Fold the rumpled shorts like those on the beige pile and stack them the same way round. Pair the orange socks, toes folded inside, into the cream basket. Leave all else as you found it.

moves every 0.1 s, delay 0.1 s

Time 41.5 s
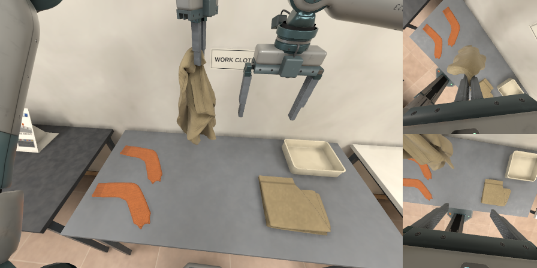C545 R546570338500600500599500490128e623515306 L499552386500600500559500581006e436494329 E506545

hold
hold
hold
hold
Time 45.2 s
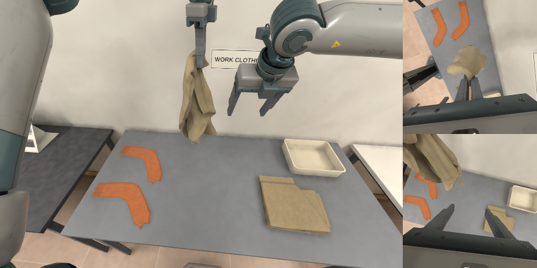C545 R536579354495592538600504503088e621519309 L500557392500600500523500597006e441495330 E506545

R484509518515495502493e496512507 L501505506500485500500
R485509518515495502500e497511506 L501505506500485500500
R485509518516495501493e498513507 L500505506500484500500
R485509518516495501500 L501505506501484500500
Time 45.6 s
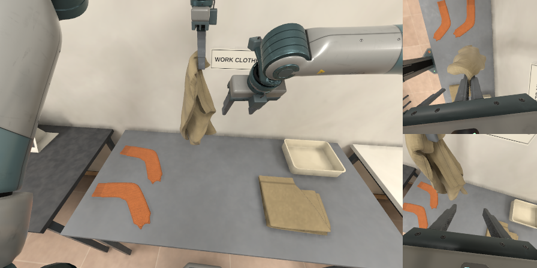C545 R531582361491584553599504510073e620523311 L501559395500600500505500600006e443497331 E506545

R484509518516495501493 L501504506501485500500
R484508517516495502500 L501504506501485500500
R484508517516495501494 L500505506500485501500
R485508517516495501500 L500505506500484501500
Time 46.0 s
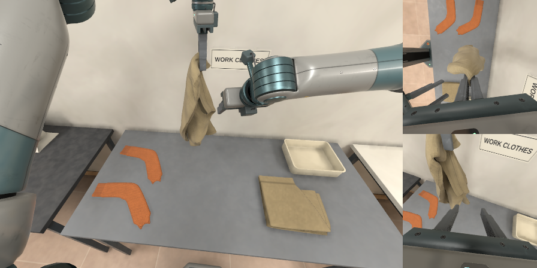C545 R525586367486572568599503516060e618528314 L502561397500600500487500599006e446498332 E506545

R485508517515495501493 L501505506500485500500e515508504
R485508517515495502500 L501505506501485500500
R485507516515495502500 L501504505501486500500
R489505510511497501500 L500502503501490500500
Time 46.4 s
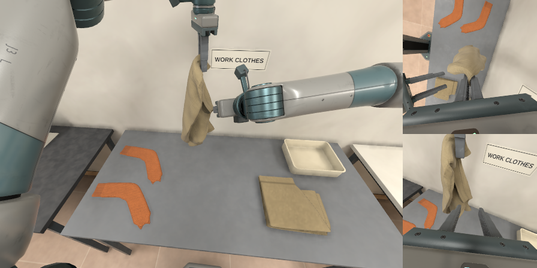C545 R521589374481559579597501522054e617536317 L502564400500600500469500595006e449500332 E506545

hold
L499499499500498500500
hold
R499499498
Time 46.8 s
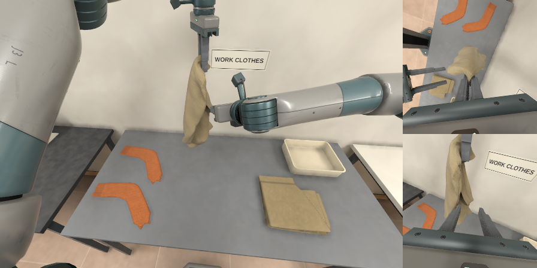C545 R519590376479553582597500524054e616541318 L503565401500600500462500593006e450501333 E506545

hold
hold
hold
R499498498
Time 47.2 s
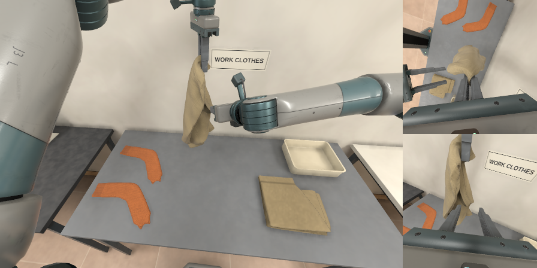C545 R519590376479553582597500524054e616541318 L503565401500600500462500593006e450501333 E506545

R498498497
hold
hold
hold
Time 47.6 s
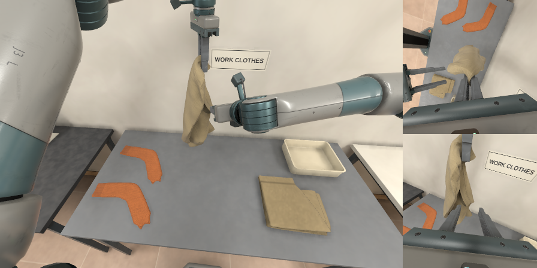C545 R518590376479553582597500524054e615541319 L503565401500600500462500593006e450501333 E506545

hold
hold
hold
hold
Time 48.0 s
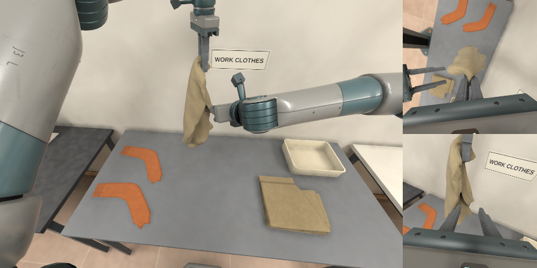C545 R518590376479553582597500524054e615541319 L503565401500600500462500593006e450501333 E506545

hold
hold
hold
hold
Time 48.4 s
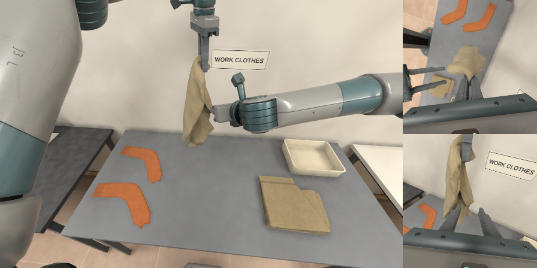C545 R518590376479553582597500524054e615541319 L503565401500600500462500593006e450501333 E506545

hold
hold
hold
hold
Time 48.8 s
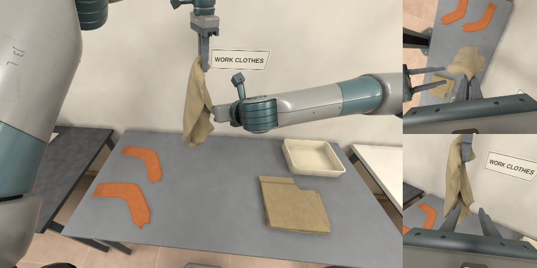C545 R518590376479553582597500524054e615541319 L503565401500600500462500593006e450501333 E506545

hold
hold
hold
hold
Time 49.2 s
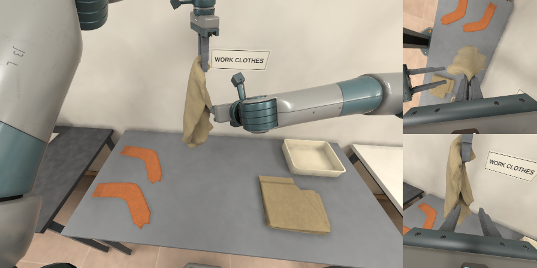C545 R518590376479553582597500524054e615541319 L503565401500600500462500593006e450501333 E506545

hold
hold
hold
hold
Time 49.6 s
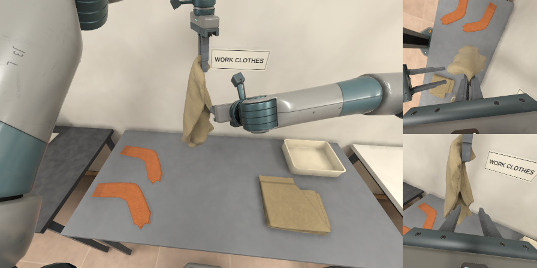C545 R518590376480553582597500524054e615541319 L503565401500600500462500593006e450501333 E506545

hold
hold
R496504505500502500500
R492509511500504500500
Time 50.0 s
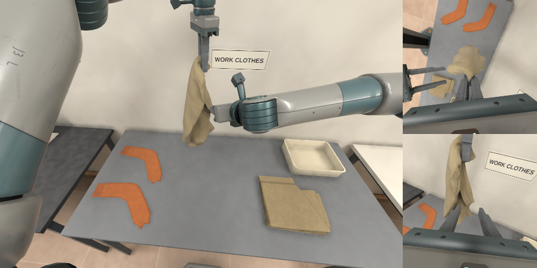C545 R518590376480553582597500524054e615541319 L503565401500600500462500593006e450501333 E506545

R489513516500506500500
R487513518500507500500
R487512518
R488511518
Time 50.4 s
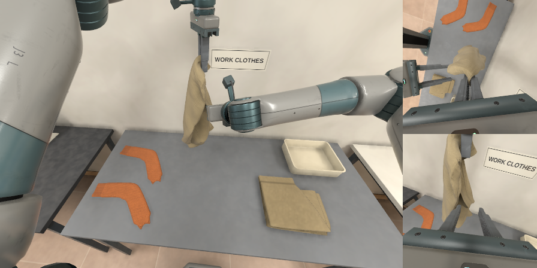C545 R515595382485553583598500517054e609544322 L503565401500600500462500593006e450501333 E506545

R489512518
R491511517
R493507512
hold
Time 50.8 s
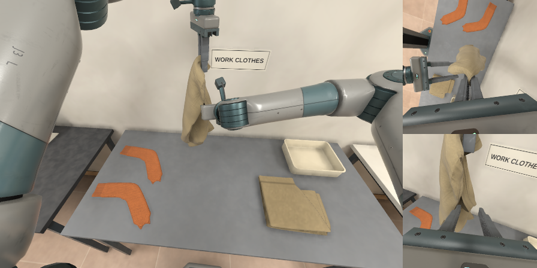C545 R511599388486553583599500516054e604547325 L503565401500600500462500593006e450501333 E506545

hold
hold
hold
hold
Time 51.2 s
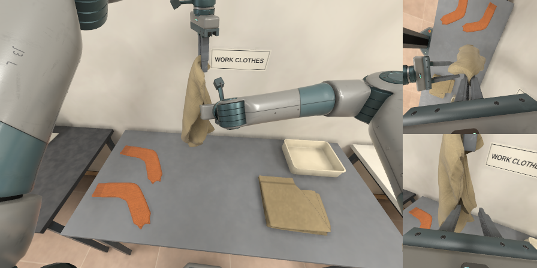C545 R511599390486553584599500516054e603548326 L503565401500600500462500593006e450501333 E506545

hold
hold
hold
hold
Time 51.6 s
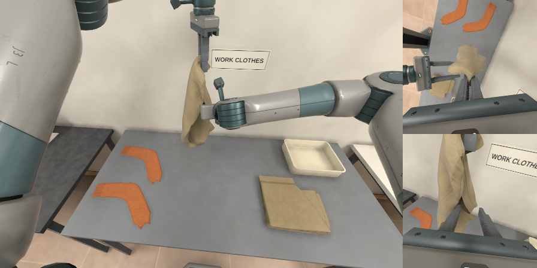C545 R511599390486553584599500516054e603548326 L503565401500600500462500593006e450501333 E506545

hold
hold
hold
hold
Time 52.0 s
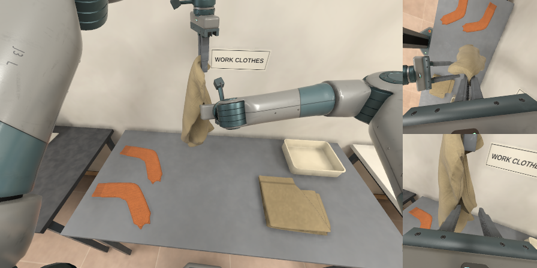C545 R511599389486553584599500516054e603548326 L503565401500600500462500593006e450501333 E506545

hold
hold
hold
hold
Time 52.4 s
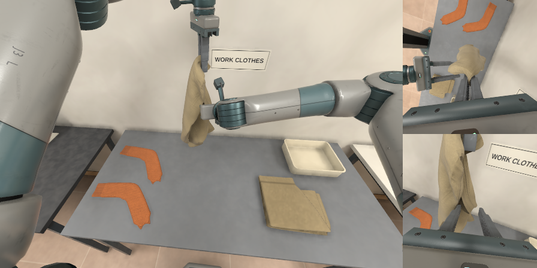C545 R511599389486553584599500516054e603548326 L503565401500600500462500593006e450501333 E506545

hold
hold
hold
hold
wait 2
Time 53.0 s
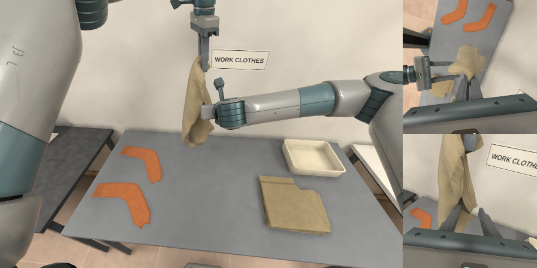C545 R511599389486553584599500516054e603548326 L503565401500600500462500593006e450501333 E506545

hold
hold
hold
R495503501501501500509
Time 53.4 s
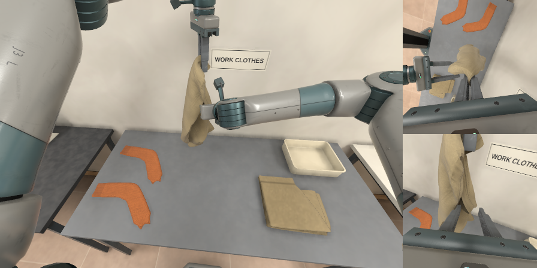C545 R511599389486553584599500516054e603548326 L503565401500600500462500593006e450501333 E506545

R491506504
R490509509
R493509513
R496510515
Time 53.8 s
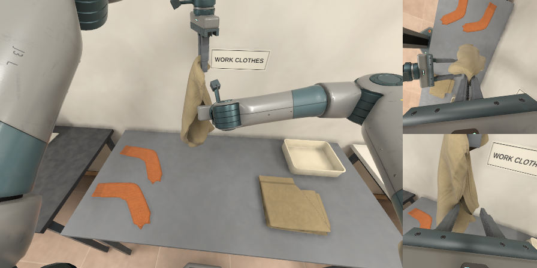C545 R509602392487553584599500515063e600550327 L503565401500600500462500593006e450501333 E506545

R497510515
R497510515
R497509515
R498506510
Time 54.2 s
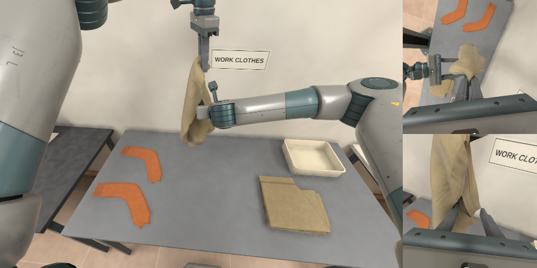C545 R507606398487553584599500515063e598553328 L503565401500600500462500593006e450501333 E506545

hold
hold
R500499499
hold
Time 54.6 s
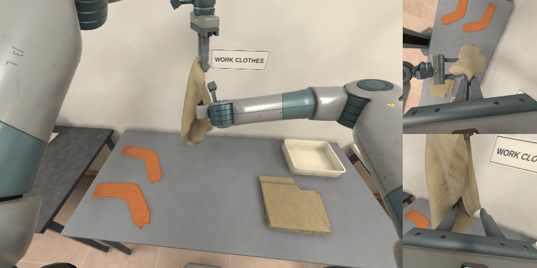C545 R507607400487553584599500516063e598554328 L503565401500600500462500593006e450501333 E506545

hold
hold
hold
hold
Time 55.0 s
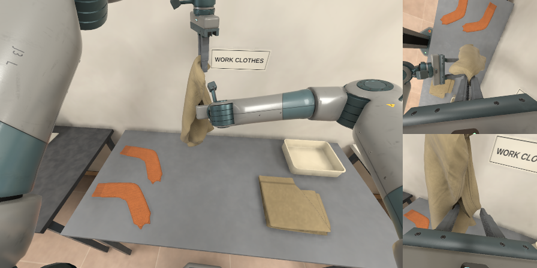C545 R507607400487553584599500516063e598554328 L503565401500600500462500593006e450501333 E506545

hold
hold
hold
hold
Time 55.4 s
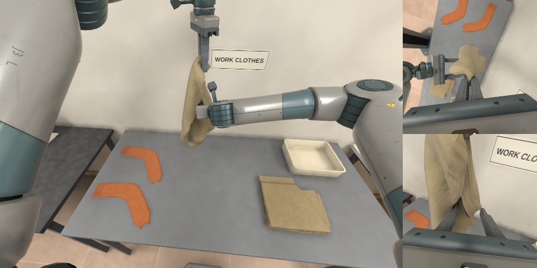C545 R507607400487553584599500515063e598554328 L503565401500600500462500593006e450501333 E506545

hold
hold
hold
hold
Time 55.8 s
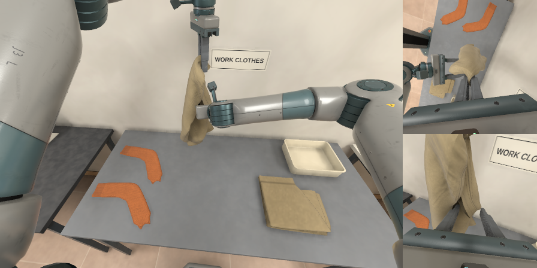C545 R507607400487553584599500515063e598554328 L503565401500600500462500593006e450501333 E506545

hold
hold
hold
hold
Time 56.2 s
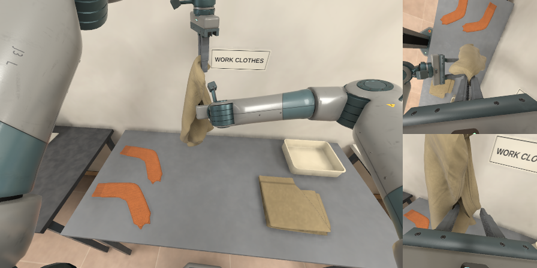C545 R507607400487553584599500515063e598554328 L503565401500600500462500593006e450501333 E506545

hold
hold
hold
hold
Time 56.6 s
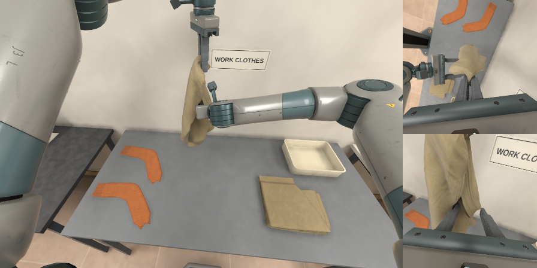C545 R507607400487553584599500515063e598554328 L503565401500600500462500593006e450501333 E506545

hold
hold
hold
hold
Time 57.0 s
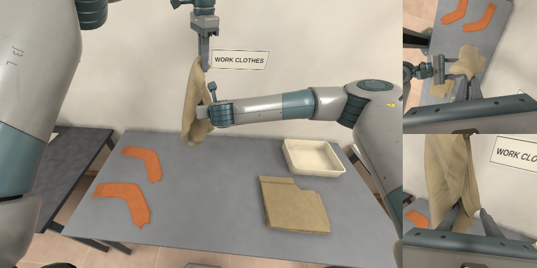C545 R507607400487553584599500515063e598554328 L503565401500600500462500593006e450501333 E506545

hold
hold
hold
hold
hold
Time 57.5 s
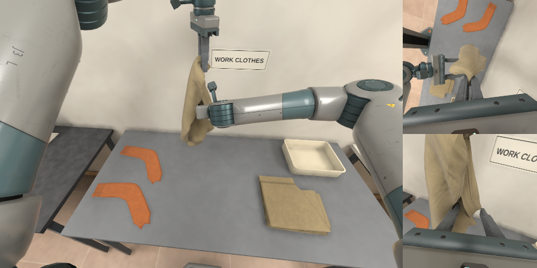C545 R507607400487553584599500515063e598554328 L503565401500600500462500593006e450501333 E506545

hold
hold
hold
hold
R501500501500500499475
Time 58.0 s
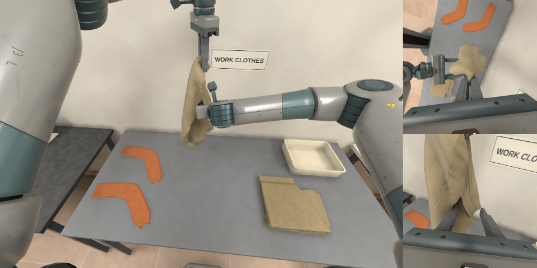C545 R507607400487553584599500515063e598554328 L503565401500600500462500593006e450501333 E506545

R503501503499500499460
R504501504499500500463
R504502505500500500490
R503502504500500500493
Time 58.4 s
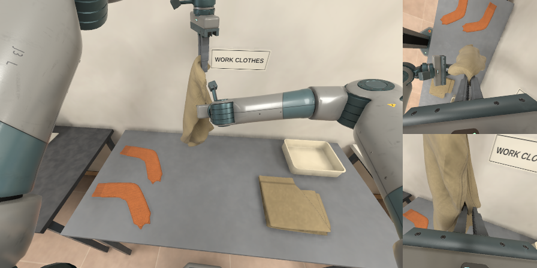C545 R508608401487553584599500515012e598554328 L503565401500600500462500593006e450501333 E506545

R502501502500500500494
R501500501
R500500499500500500495
hold
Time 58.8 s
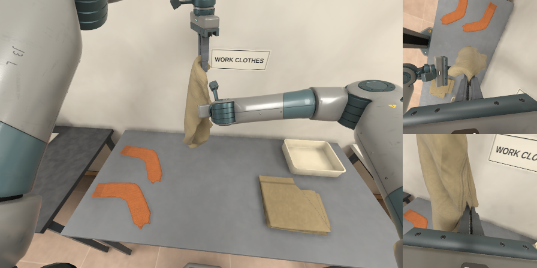C545 R509608403487553584599500515002e598554328 L503565401500600500462500593006e450501333 E506545

R500499498
hold
hold
hold
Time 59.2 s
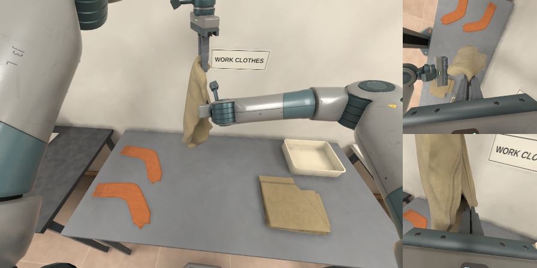C545 R509608403487553584599500515002e599554328 L503565401500600500462500593006e450501333 E506545

hold
hold
hold
hold
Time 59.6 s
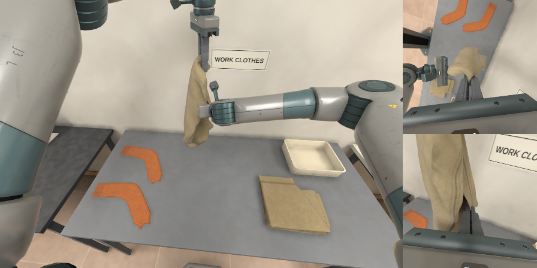C545 R509608403487553584599500516002e599554327 L503565401500600500462500593006e450501333 E506545

hold
hold
hold
hold
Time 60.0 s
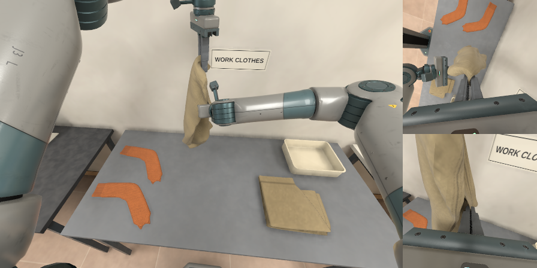C545 R509608403487553584599500516002e599554327 L503565401500600500462500593006e450501333 E506545

hold
hold
hold
hold
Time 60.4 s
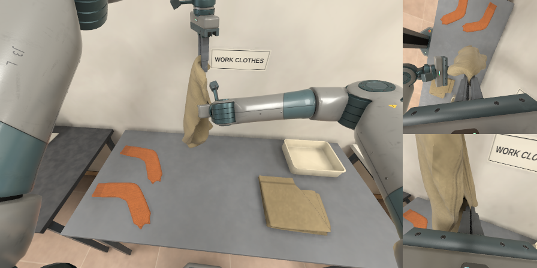C545 R509608403487553584599500516002e599554327 L503565401500600500462500593006e450501333 E506545

hold
hold
R499499499500500500515
hold
